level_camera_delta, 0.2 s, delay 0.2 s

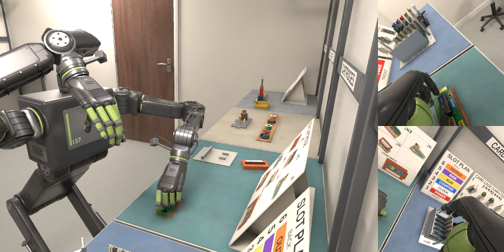R -204 231 613, 0 100 0, 84 0 -55, 96, tips 15 -12 123, 21 106 124, 4 106 125, -13 107 122, -28 104 102. L -65 519 735, -1 100 2, 35 -1 94, 23, tips 16 -20 107, 17 -73 107, 6 -43 73, -10 -40 63, -22 -39 57. Base. Camera 538, 0 33 95, 100 -1 0

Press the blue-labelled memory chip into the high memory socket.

R500500500 L500500500500500500484t501488500i501511501m500500501r500500503l501500502 B500500500
